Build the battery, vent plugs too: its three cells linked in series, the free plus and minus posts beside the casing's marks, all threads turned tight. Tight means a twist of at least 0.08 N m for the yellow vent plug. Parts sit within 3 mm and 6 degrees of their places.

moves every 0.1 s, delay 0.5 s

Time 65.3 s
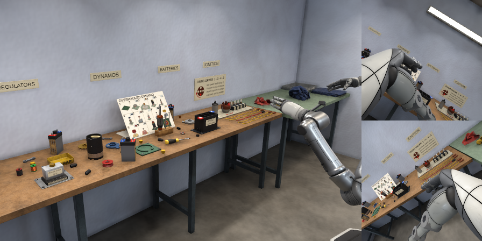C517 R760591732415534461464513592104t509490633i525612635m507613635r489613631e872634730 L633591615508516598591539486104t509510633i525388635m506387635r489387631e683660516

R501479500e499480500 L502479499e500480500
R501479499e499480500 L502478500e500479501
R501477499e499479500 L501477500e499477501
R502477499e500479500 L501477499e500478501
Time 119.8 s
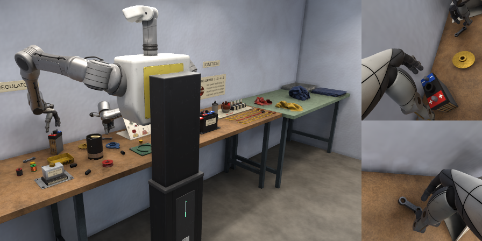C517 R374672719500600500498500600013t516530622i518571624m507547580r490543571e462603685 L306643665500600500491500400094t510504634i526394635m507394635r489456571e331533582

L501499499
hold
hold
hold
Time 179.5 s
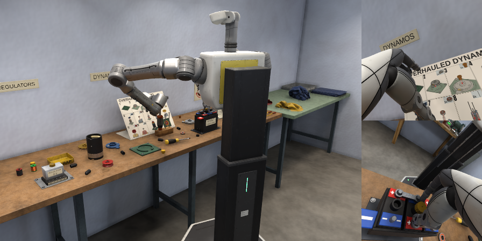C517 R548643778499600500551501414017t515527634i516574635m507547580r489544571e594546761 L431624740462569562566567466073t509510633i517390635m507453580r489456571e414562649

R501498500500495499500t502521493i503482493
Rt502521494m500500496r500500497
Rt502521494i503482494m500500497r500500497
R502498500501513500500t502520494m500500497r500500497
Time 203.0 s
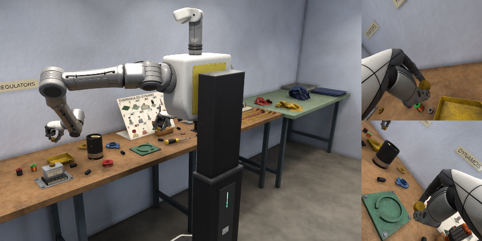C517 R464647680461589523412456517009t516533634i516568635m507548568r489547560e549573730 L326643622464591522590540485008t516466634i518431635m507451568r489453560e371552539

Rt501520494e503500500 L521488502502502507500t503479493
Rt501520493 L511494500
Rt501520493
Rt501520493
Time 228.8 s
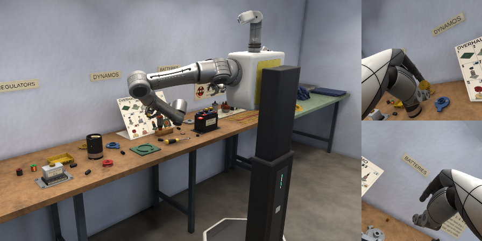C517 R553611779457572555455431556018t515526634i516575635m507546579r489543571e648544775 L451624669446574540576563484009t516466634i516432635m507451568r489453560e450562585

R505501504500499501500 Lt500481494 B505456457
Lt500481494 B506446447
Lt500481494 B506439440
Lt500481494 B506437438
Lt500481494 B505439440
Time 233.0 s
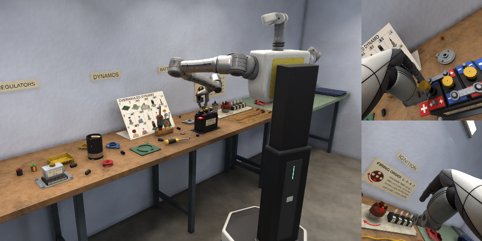C517 R647611820477572566477430568018t515526634i516575635m507546579r489543571e735544784 L539636768500600500579500439009t516467634i517432635m507451568r489453560e492557701

L499503499t501479493
L498510500499500500500t501479493
L499513499t501479493
L500511499t501479493
L500508499t501479493
L500506499t501479493
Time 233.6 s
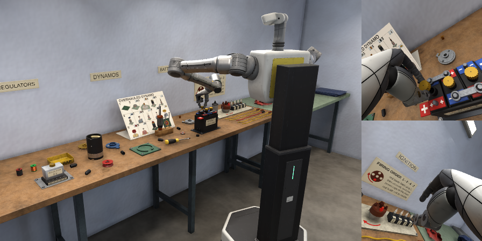C517 R647611820477572566477430568018t515526634i516575635m507546579r489543571e735544784 L538636768500600500579500439009t516467634i517432635m507451568r489453560e492557700

L500504498t501479493
Lt501479493i503520493
Lt501479493
Lt501479493
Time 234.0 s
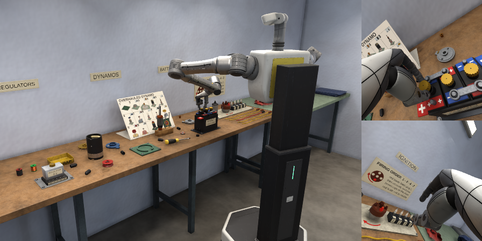C517 R647611820477572566477430568018t515526634i516575635m507546579r489543571e735544784 L538641769500600499579500439009t516467634i517432635m507451568r489453560e493560700

L500500499t501479493
L500500499500512500500t501479493e496494494
L499500500500531500500t501479493
L499500500500548499500t501479493e483479468
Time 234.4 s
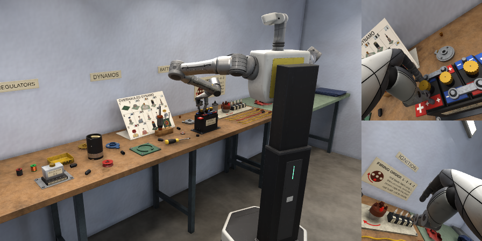C517 R647611820477572566477430568018t515526634i516575635m507546579r489543571e735544784 L538643769500600499579500439009t516467634i517432635m507451568r489453560e493561700

L499500499500557499500t501479493
L499500499501561499500t501479493e487473470
L499501499501563499500t501479493
L500501499500563499500t501479493
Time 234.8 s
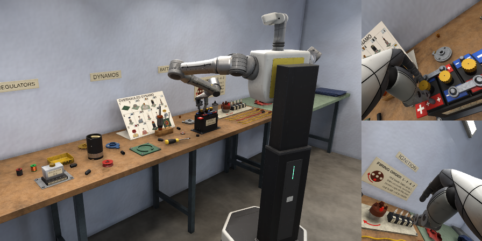C517 R647611820477572566477430568018t515526634i516575635m507546579r489543571e735544784 L538643769500600499572500430009t516467634i516432635m507451568r489453560e492560699

L500501500500563498500t501479493
L500501501500562498500t501480493e532447559
L500499501500562499500t501480494e537463562
L500498501500562500500t501479493e531493551
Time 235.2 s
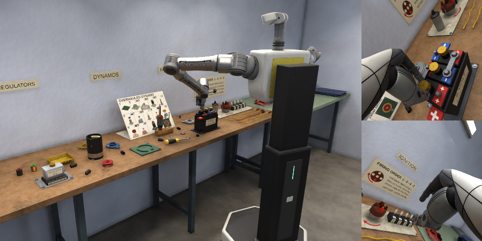C517 R647611820477572566477430568018t515526634i516575635m507546579r489543571e735544784 L537643769499600499499499400009t516467634i516432635m507451568r489453560e486551687

L500499500499563500500t501478493e521520538
L500500499498563500500t501478493e517537532
L499500499498562501500t501478493e519540531
L499500499499561501500t501479493
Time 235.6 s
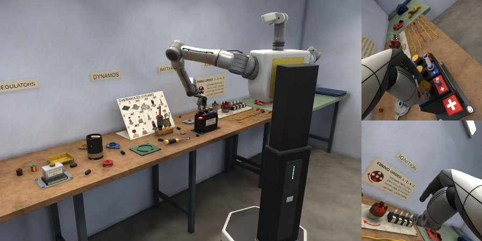C517 R647611820478572566477430568018t515526634i516575635m507546579r489543571e735544784 L538643770500600501422501438009t516467634i517433635m507451568r489453560e491532697

L500500499499562501500t501480493
L501500499499562501500t501480493i504522492
L501500499499562501500t501480493e535505532
L500500498500562501500t501480493
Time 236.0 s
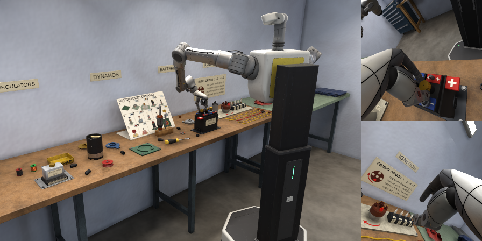C517 R647611820477572566477430568018t515526634i516575635m507546579r489543571e735544784 L538643770501600501403501522009t516466634i517432635m507451568r489453560e500536713

L499500498500563501500t501480493
L499500498500560501500t501480494
L499500499500555501500t501481494i503520493
L499499499500538501500t500491497i501510497
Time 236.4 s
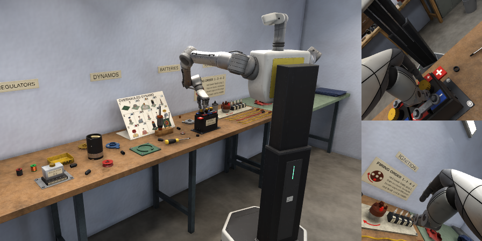C517 R647611820477572566477430568018t515526634i516575635m507546579r489543571e735544783 L538643769501600500455500589008t516466634i517431635m507451568r489453560e512542727

L499498500500518501500t500500499i501500500
L499498500500492501500t500501500i500499500
L499499500500469501500
L499499500500452500500t500501500i500500499
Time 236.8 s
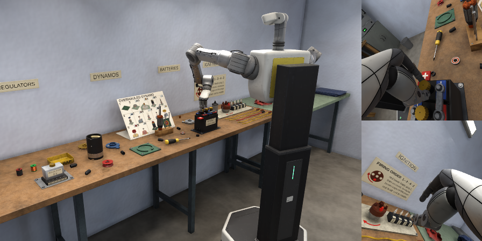C517 R648611820477572566477430568018t515526634i516575635m507546579r489543571e735544784 L539643769501600500539500592009t516466634i517432635m507451568r489453560e522538735

L499499500500443500500t500501500i500499500
L499499499501439500500t499505500i500496500m500500501r500501501
L499500499501438499500t499505500i500496500m500501506r500502505e470516477
L498499499501437499500r500503507
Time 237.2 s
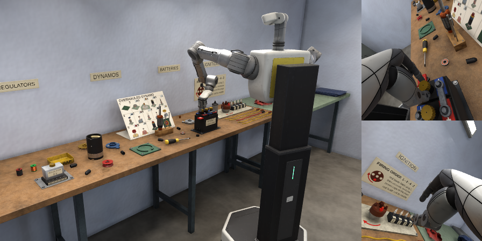C517 R647611820477572566477430568018t515526634i516575635m507546579r489543571e735544784 L538643769500600500551500586012t515468634i517429636m507451568r489453560e525534737

L498499499501437499500i500499500m499500506r500502507
L498499498501438500500i500501500m499500506r500501505
L498499498501438499500m500501505r500500504
L499499498501437499500m500501504e467494453
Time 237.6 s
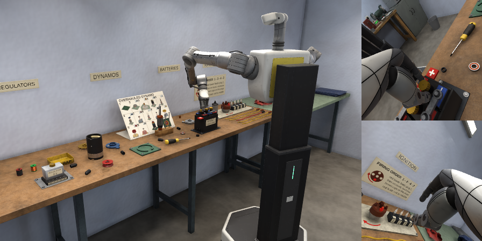C517 R647611820477572566477430568018t515526634i516575635m507546579r489543571e735544784 L538643770499600499473500596016t515471634i516426635m507452568r489454561e517543731

L499499498501437499500m500500502
L500498498501437500500
L500498498502437500500
L501498498502438500500
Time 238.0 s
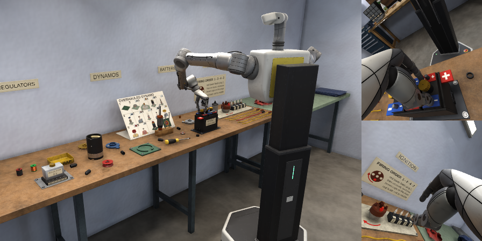C517 R647611820477572566477430568018t515526634i516575635m507546579r489543571e735544784 L538643770498600499408499540019t515473634i517424635m507453577r489457570e503545717

L501498498502438500500
L502498499502438500500e508480511
L502498499502438500500i500499500e506500512
L500500497500437501500t501497500i500503500e501524509
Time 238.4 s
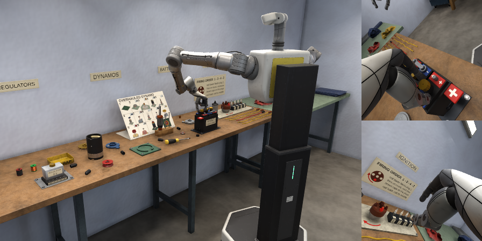C517 R647611820477572566477430568018t515526634i516575635m507546579r489543571e735544784 L537643769499600498412498453018t515473634i517425635m507453580r489456571e491541699

L500501495499437501500t501496500i500507500
L500501494499441502500t500500501
L502500496500446503500t500494499i500505499r500500499e521517539
L503499498500462502500t501485496i501511496m500500497r500500497
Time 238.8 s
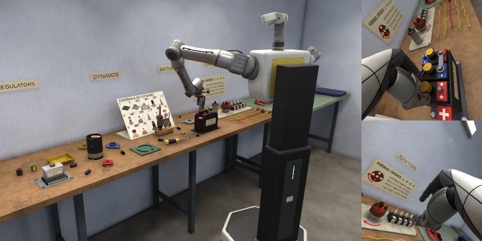C517 R647611820477572566477430568018t515526634i516575635m507546579r489543571e735544784 L537643770501600500481500402018t515473634i517425635m507453580r489456571e491531696

L503499498500482502500t502477493i502518494r500500497
Lt502479494i503518494m500500496r500500497
Lt501480494m500500497r500500497
L500498499t501481494m500500497r500500497
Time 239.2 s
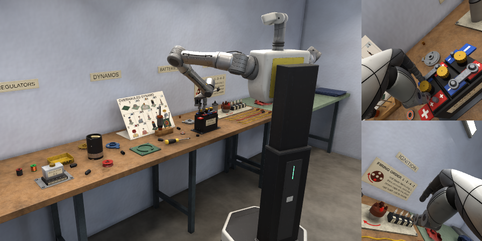C517 R647611820477572566477430568018t515526634i516575635m507546579r489543571e735544784 L537643769502600500562499422014t515472635i517431635m507453580r489456571e493540703

Lt501482494m500500497r500500497
L501498500t501481494m500500497r500499497
L501497500t501481494m500500497r500499497
L501497500t501481494m500500497r500499497
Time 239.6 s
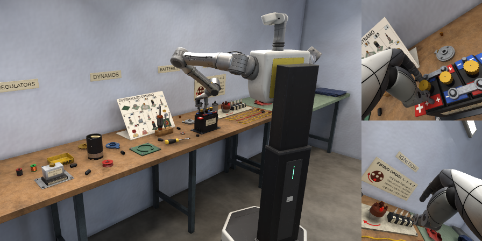C517 R647611820477572566477430568018t515526634i516575635m507546579r489543571e735544784 L538643768500600500580500440008t516467634i517432635m507453576r489456567e497543710

Lt501481494m500500497r500499498
Lt501481494m500499498
Lt501481494m500499498r500499499
L501497500500504500500t501481494m500499499
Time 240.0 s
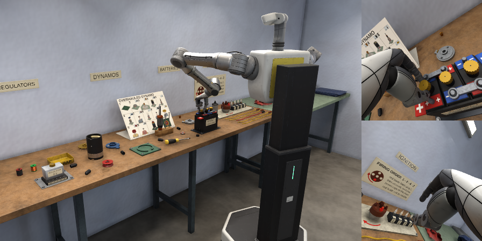C517 R647611820477572566477430568018t515526634i516575635m507546579r489543571e735544784 L538643768500600500580500440008t516467634i517432635m507453572r489456563e498543710

L501497501500522500500t501481494
L500497501500540499500t501481494e484489473
L500497500501554499500t501481494e481484465
L500498500501560499500t501481494
L500498500501562499500t501481494
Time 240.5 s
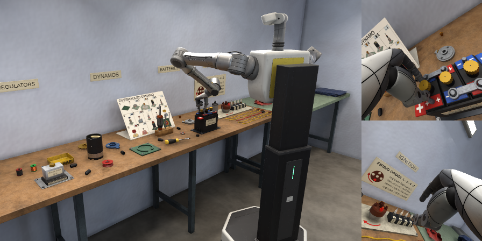C517 R647611820477572566477430568018t515526634i516575635m507546579r489543571e735544784 L538643768500600500580500440009t516467634i517432635m507452568r489454561e498543710

L501497500500563499500t501481494
L501497500500563499500t501481494
L501498500500563499500t501481494
L501498500500563499500t501481494e510502522
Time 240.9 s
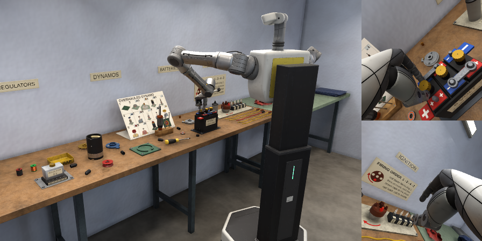C517 R647611820477572566477430568018t515526634i516575635m507546579r489543571e735544784 L537643769500600499542499409009t516467634i517432635m507452568r489454560e492539701

L501497500499563499500t501481494
L500498499499562499500t501481494
L501497500499562499500t501481494e525517544
L501498500499562500500t500482494i503519493
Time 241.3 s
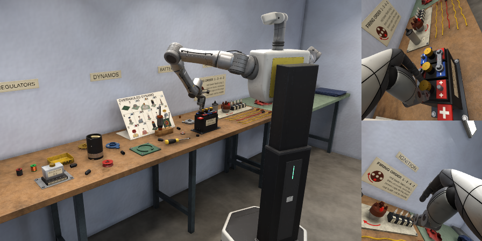C517 R647611820478572566477430568018t515526634i516575635m507546579r489543571e735544784 L537643770499600499456499410009t516467634i517432635m507452568r489454560e489535693

L501498499499562500500t500482494
L502498499499563501500t500482494e537513544
L501498499499563501500t500482494
L501498499499562501500t500482494
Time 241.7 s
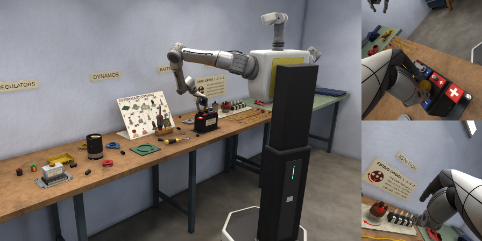C517 R647611820477572566477430568018t515526634i516575635m507546579r489543571e735544784 L538643770500600500403500478009t516466634i517432635m507452568r489454560e495537704

L500498499499562501500t500482494
L500498498499562501500t500483494
L500498498500562501500t500483494
L499497499500558501500t500483494e518489512
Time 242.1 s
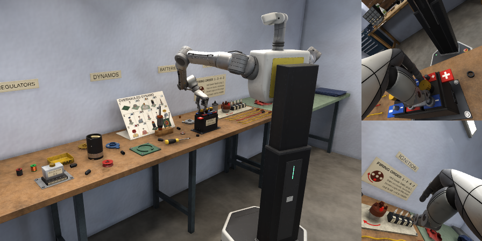C517 R647611820477572566477430568018t515526634i516575635m507546579r489543571e735544784 L538643770501600501421500561009t516466634i517432635m507452568r489454560e506542721

L499497499500548501500t500488496i502514495
L499496499500528501500t500497499i501504499
L499495500500506501500t500501500i501500500
L499496501500481501500i500499500
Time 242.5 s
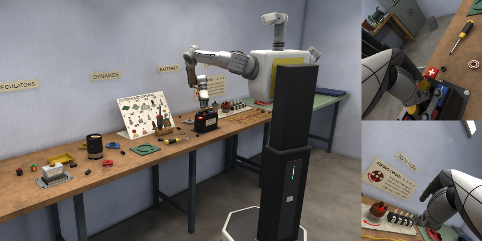C517 R647611820477572566477430568018t515526634i516575635m507546579r489543571e735544784 L539643769501600500497500600008t516466634i517431635m507452568r489454560e520540733

L499498500500460500500t500501500
L499500500500446500500t500501500i500501500
L499500499501441500500t499503500i500499500
L499500499501439500500t499504500i500498499e474518480
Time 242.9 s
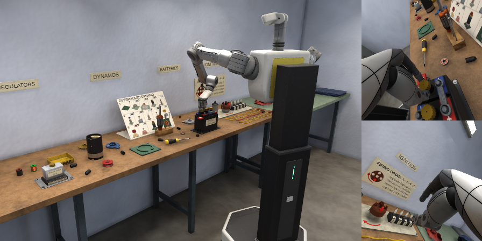C517 R647611820477572566477430568018t515526634i516575635m507546579r489543571e735544784 L539643769500600500559500581009t516467634i516431635m507452568r489454560e525535736

L499499499501438499500
L499499499501438499500t500501500
L498499498501438499500t500502500m500501504r500501503
L498500498501438499500i500500501m500501506r500502506e464500458
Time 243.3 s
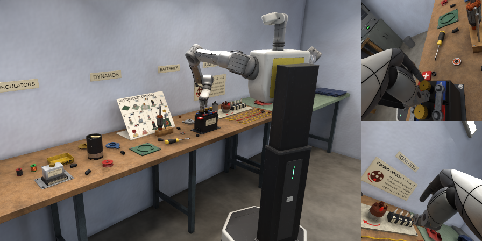C517 R647611820477572566477430568018t515526634i516575635m507546579r489543571e735544784 L538642770499600499515501599012t516468634i516428635m507452568r489454560e521541734

L498499498501438499500m500500506r500503507
L499499497501438500500i500500501m500500507r500501506
L500499497501438500500t500501500m500500502r500500505
L500499497502438500500m500500502
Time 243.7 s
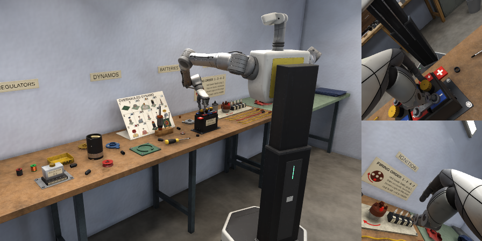C517 R647611820477572566477430568018t515526634i516575635m507546579r489543571e735544783 L538642770499600499434500575017t515471634i516426634m507452568r489454560e508546723

L500499497502438500500m500500502
L501499498502438500500m500501504
L503498499502438500500m500500502e508470509
L503497499502438500500m500500502e509484514
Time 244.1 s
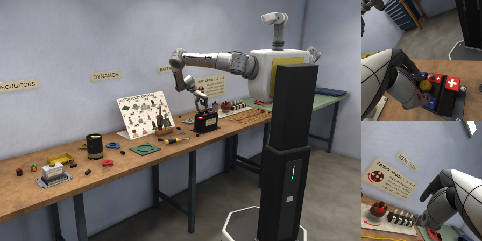C517 R647611820477572566477430568018t515526634i516575635m507546579r489543571e735544784 L537643770499600499400499496018t515473634i516425636m507453575r489457568e494544705

L501499497501437501500t500499501i500503500e503510510
L500501495500438502500t500501501i500506500e503528514
L500502493499439502500i500506500e512528528
L501501495499444502500t500498499i500502499e519518537
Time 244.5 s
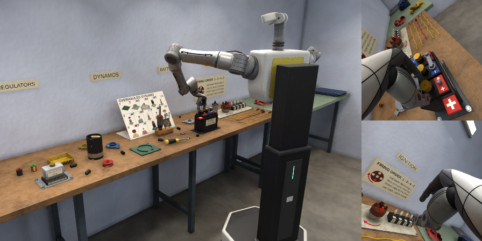C517 R647611820477572566477430568018t515526634i516575635m507546579r489543571e735544784 L537643770500600498441499420018t515474634i516425636m507453579r489456571e490535695

L503499497500453502500t501490498i501507498m499500499r500500499e521512536
L504499498500472502500t500497500i500503500m499500500r500500501
Lt500501500i500499500r500500501
Lt500494499i501507498m500500499r500500499
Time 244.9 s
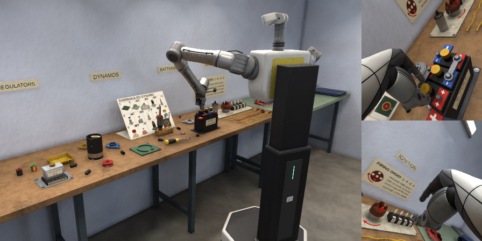C517 R647611820477572566477430568018t515526634i516575635m507546579r489543571e735544784 L537642770502600500526499403017t514474634i517428636m507453580r489456571e492536699

Lt501486496i502515495m500500496r500500497
Lt502481494i503520493r500500497
L501499498500505501500t501483495m500500497r500500497
L500499499500521500500t501485496i503518494m500500497r500500497
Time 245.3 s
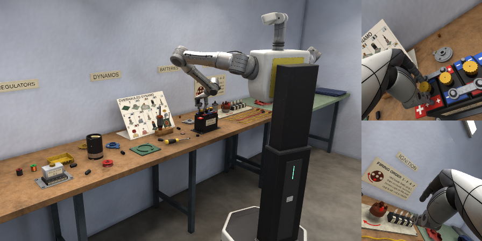C517 R647612820477572566477430568018t515526634i516575635m507546579r489543571e735544784 L537643769501600500579499439012t515470634i517432635m506453580r489456571e498541710

L500499499500540500500t500492498i502512497m500500497r500500497e484490474
L499499499500554499500t501489497i502513496m500500497r500500497
L499500499500560499500t501486496i502515495m500500497r500499497e478494458
L499499499500562499500t501484496i502517494m500500497r500499497
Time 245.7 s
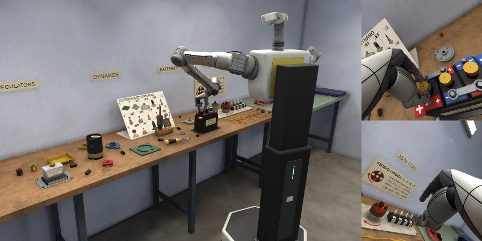C517 R647611820477572566477430568018t515526634i516575635m507546579r489543571e735544784 L538643769500600500580500439009t516468633i517433635m507453577r489456569e498541711

L499499499500563499500t501482494i503519493m500500497r500499497
L499499500501563499500t501481494i503520493m500500497r500499498
L499499500501562499500t501481494m500499497
L499499500500562499500t501481494r500499499e511501524
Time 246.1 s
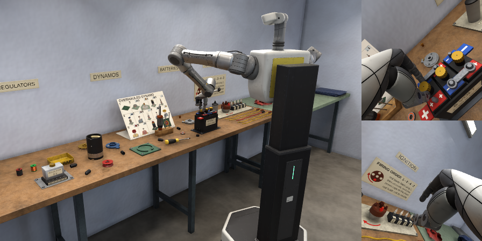C517 R647611820477572566477430568018t515526634i516575635m507546579r489543571e735544784 L538643769500600499542500409010t515469634i517433635m507453574r489456565e493538702

L499499501499563499500t501481494m500499499
L499499501499563500500t501481494
L500499501499562500500t501481494
L500499501499562500500t501481494e529522545
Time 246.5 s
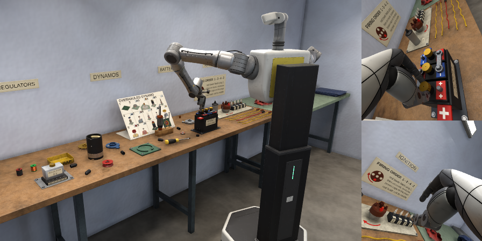C517 R647611820477572566477430568018t515526634i516575635m507546579r489543571e735544784 L538643769499600499456499410009t516468633i517433635m507453570r489455561e489535693

L500499501499562500500t501482494
L500499501499562500500t501482494
L501499501500562501500t501482494i504521492
L501499501500563501500t501483495e536507535
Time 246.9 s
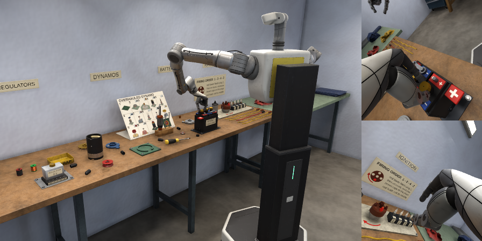C517 R647611820477572566477430568018t515526634i516575635m507546579r489543571e735544784 L538643769500600500402500478010t516468633i517433635m507451568r489454560e495536705

L501499500500563501500t500483495
L500500499500562501500t500484495
L498500498500561502500t500486496
L496499499500558502500t500487496e527479517
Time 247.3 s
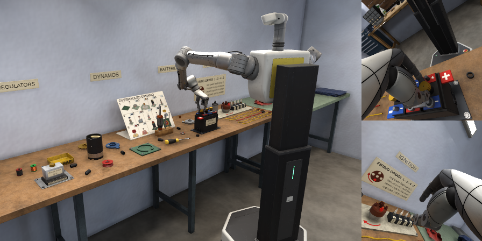C517 R647611820477572566477430568018t515526634i516575635m507546579r489543571e735544784 L538643769501600500421501561009t516467633i516432635m507451568r489454560e506542721

L494499500500549502500t499492497i502515495
L493498502500529501500t499499499i500503499
L492497504500511501500t499503501i499497501
L492498504501503501500t499504501
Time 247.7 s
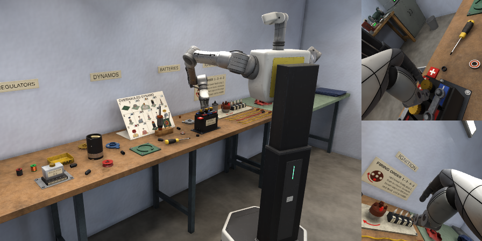C517 R648612820477572566477430568018t515526634i516575635m507546579r489543571e735544784 L539643769501600500497500600007t516464633i516432635m507451568r489454560e519541733

L496497502t500502500i500499500
L500490500i500500499
L501482499501499501500t500501499i500498499
L502478497502493501500t499503500i500497499
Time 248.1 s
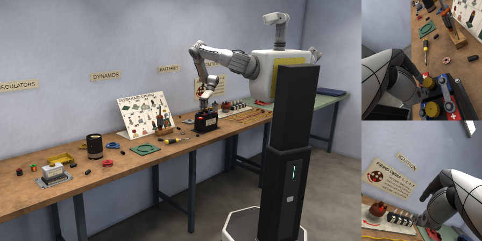C517 R648611819477571566477430568018t515526634i516575635m507546579r489543571e735544784 L541643768501600499559500581002t517461632i517435635m507452568r489454560e526534737

L501479496504487501500i500496500m500501503r500501503
L499481497506482501500t499504501m500501506r500502506
L499485496507478500500t499503501m500500506r500503507
L500486495510472500500t499503501m500499505r500501506
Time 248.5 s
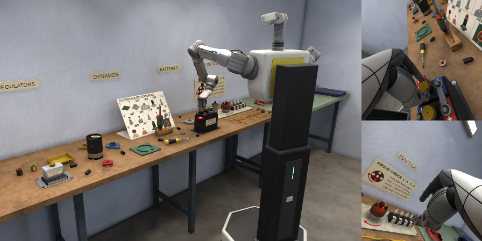C517 R647612820477572566477430568018t515526634i516575635m507546579r489543571e735544784 L538641769500600500561500580011t516467633i516428636m507451568r489454560e526532737

L501485494512467499500m500499504r500500505
L502485494513464498500m500500502r500500503e477489477
L501486493514463496500m500500502e475489473
L501486494515463494500m500500502e472490468
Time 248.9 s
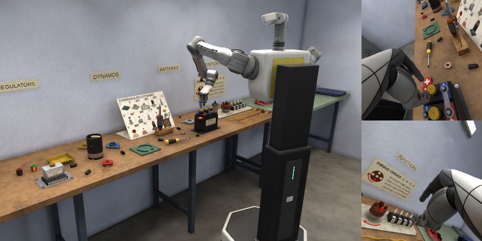C517 R647611820477572566477430568018t515526634i516575635m507546579r489543571e735544784 L539633769498600505547497588016t515470633i516425635m507453571r489455563e523526734

L501487494516464492500m500500502e471491464
L500487494516465491500m500500502e471493461
L501487493517465490500
L501486494517466488500m500500502
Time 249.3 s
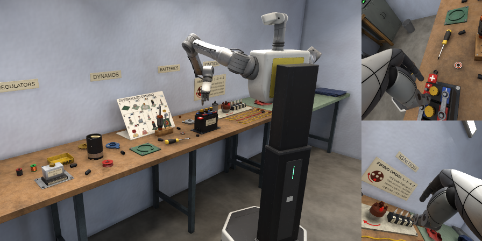C517 R647611820477572566477430568018t515526634i516575635m507546579r489543571e735544784 L539627768493598519504481598019t515473634i516424635m507452576r489456571e515522726

L501486494518467486500m500501501
L501487494519468485500
L501488494519469485500
L501489494518473485500
